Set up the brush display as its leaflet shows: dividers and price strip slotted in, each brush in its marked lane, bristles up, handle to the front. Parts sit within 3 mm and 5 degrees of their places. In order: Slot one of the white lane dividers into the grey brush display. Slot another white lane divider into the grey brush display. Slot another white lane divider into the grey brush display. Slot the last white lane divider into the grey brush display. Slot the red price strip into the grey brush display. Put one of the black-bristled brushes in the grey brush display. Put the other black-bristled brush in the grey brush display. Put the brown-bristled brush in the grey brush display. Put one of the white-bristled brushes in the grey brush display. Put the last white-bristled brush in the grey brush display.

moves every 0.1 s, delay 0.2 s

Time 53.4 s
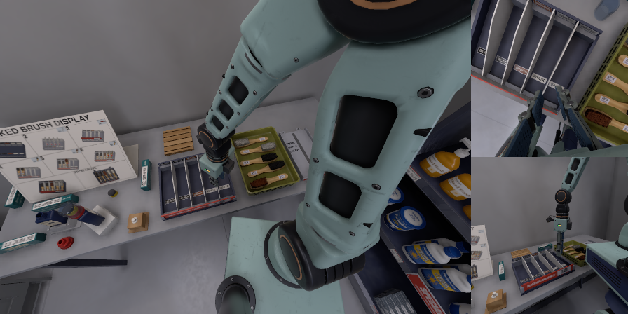C558 R483646321492600504563502578028e522501286

R508499512502519501500
R508500512501518501500
R508500511501519501500
R508500511502519500500
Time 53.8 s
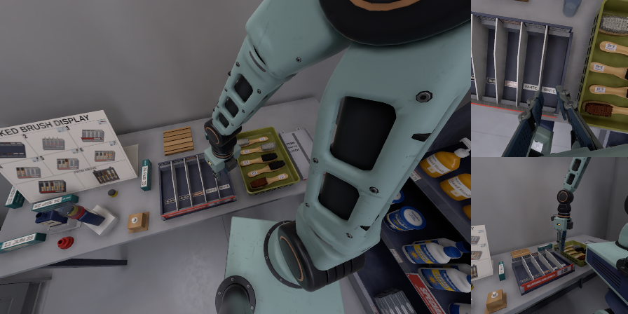C558 R486645326493599509582501557028e522501285

R509500512502519500500
R509500512502519500500
R510500511502519500500
R509500511502519500500
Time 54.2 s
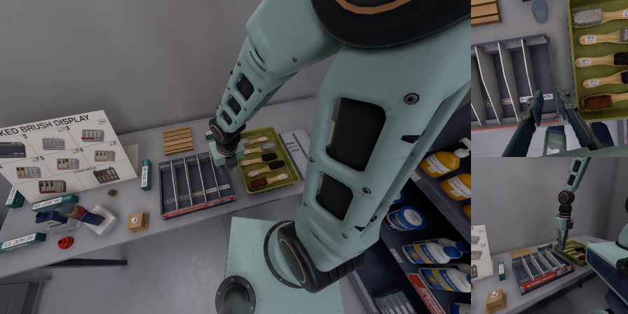C558 R490645331495599513595501530028e521501285

R509500511502519500500
R510501511502519500500
R510501511503519500500
R510500511502519500500
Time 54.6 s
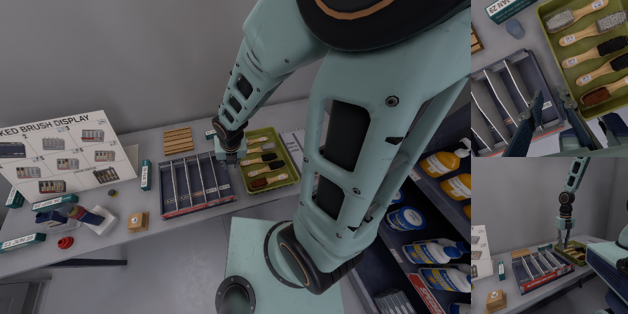C558 R495646336499599516600501502028e518502285

R510500510502519499500
R511501510502519499500
R510501510502518499500
R511501510502519499500
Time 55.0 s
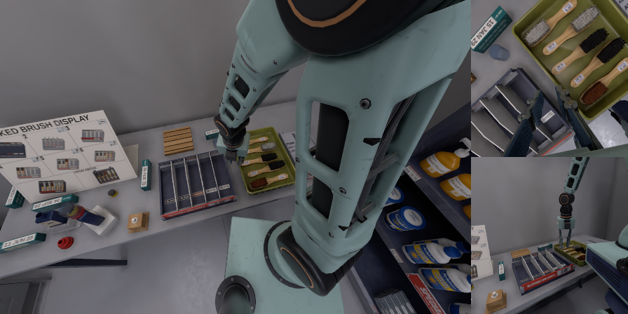C558 R499646340504598519596501473028e515502285

R511501510502519499500
R511502509502519499500
R511502510502519499500
R512502510501519498500
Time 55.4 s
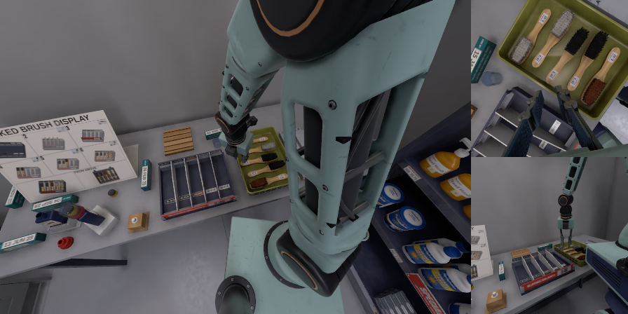C558 R504646344511598519585501447028e511504287

R512502509501519498500
R511502509502519498500
R512503508502519498500
R512503508501519499500
